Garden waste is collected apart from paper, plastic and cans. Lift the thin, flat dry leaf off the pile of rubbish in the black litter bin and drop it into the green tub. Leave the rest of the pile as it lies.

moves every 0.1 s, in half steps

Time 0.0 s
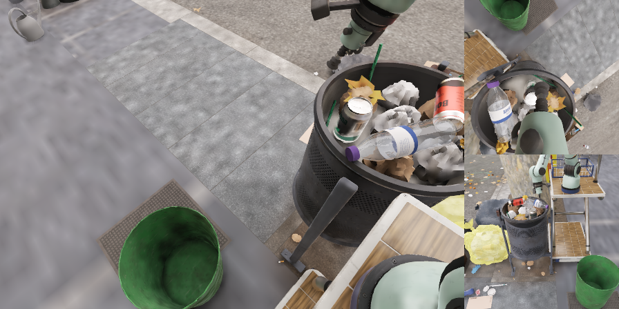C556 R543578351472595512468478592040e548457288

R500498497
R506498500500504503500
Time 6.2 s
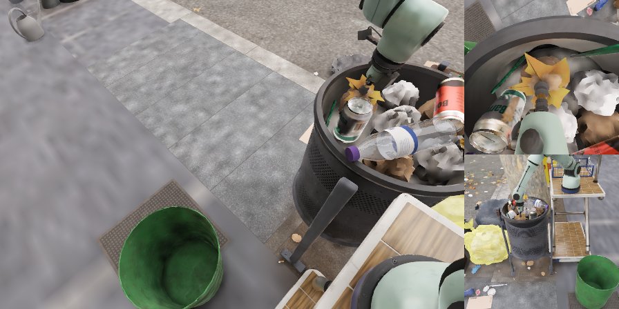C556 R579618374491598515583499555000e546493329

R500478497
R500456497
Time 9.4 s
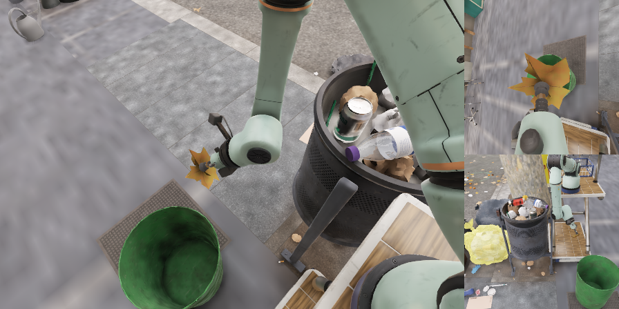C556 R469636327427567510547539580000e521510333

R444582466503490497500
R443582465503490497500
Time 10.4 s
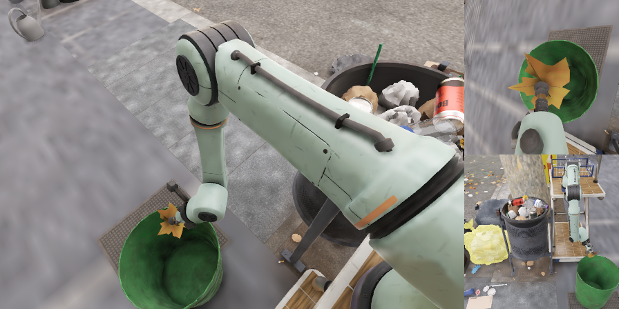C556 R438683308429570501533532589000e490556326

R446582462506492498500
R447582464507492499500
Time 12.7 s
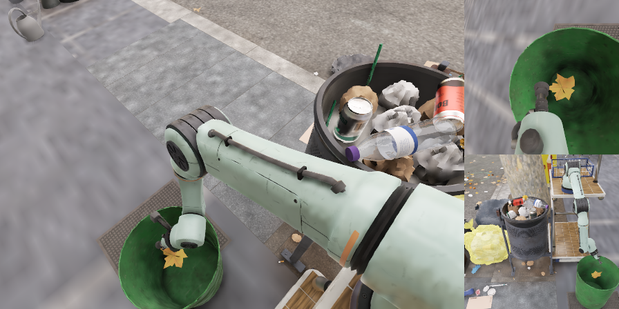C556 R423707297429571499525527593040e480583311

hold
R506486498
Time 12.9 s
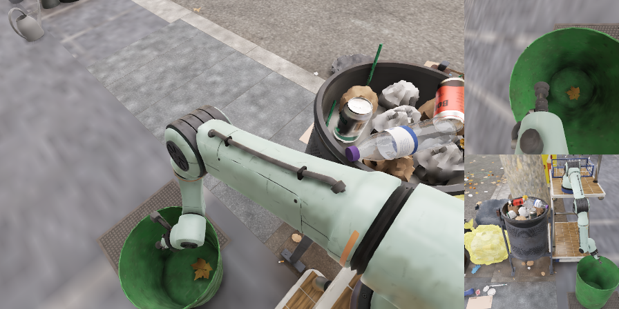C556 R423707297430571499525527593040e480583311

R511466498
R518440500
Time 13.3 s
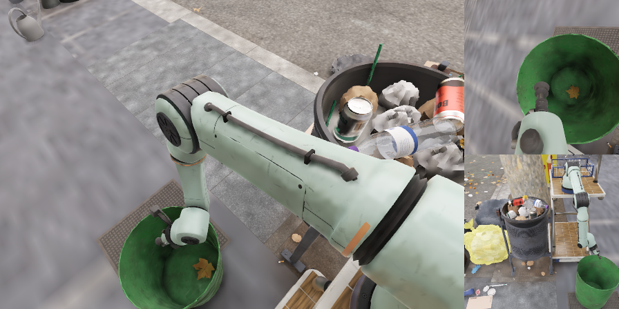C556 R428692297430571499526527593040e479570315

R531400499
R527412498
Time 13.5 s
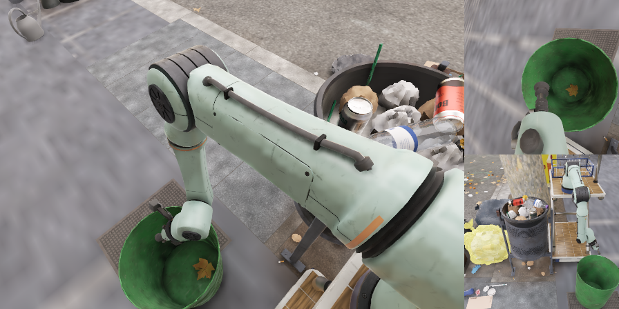C556 R430684297430571499526527593040e480559318

R523430499
R516456500
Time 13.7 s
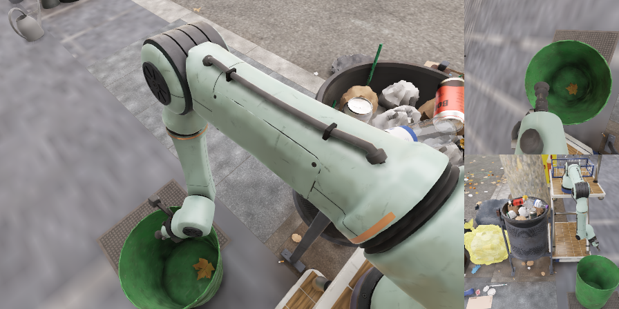C556 R433675297430571499526527593040e481552319

R506480500
hold
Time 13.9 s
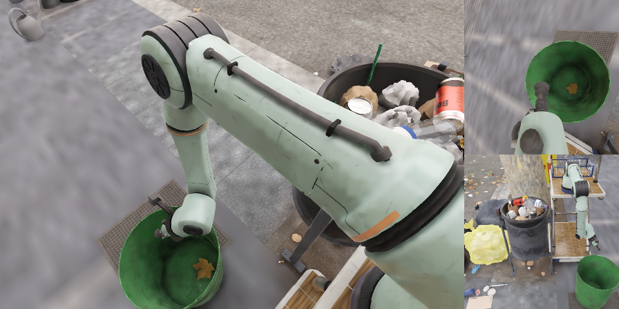C556 R433674297430571499525527593040e481549319

hold
hold
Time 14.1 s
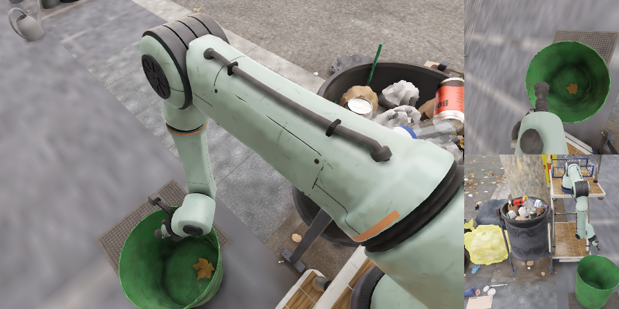C556 R433674297430571499525527593040e481549319

hold
hold
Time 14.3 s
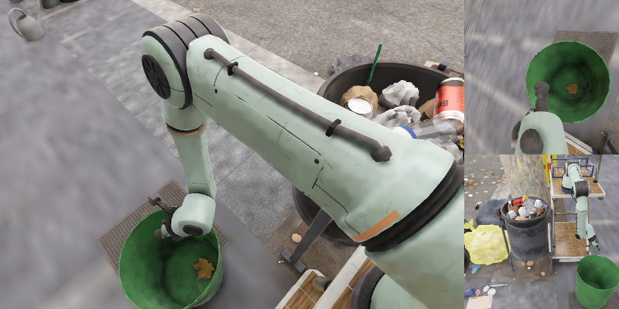C556 R433674297429571499525527593040e481549319

hold
hold
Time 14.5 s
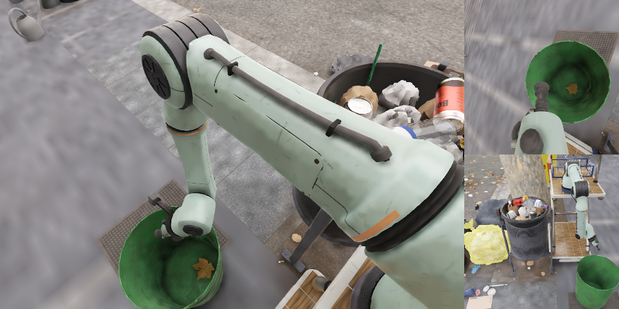C556 R433674297429571499525527593040e481549319

done
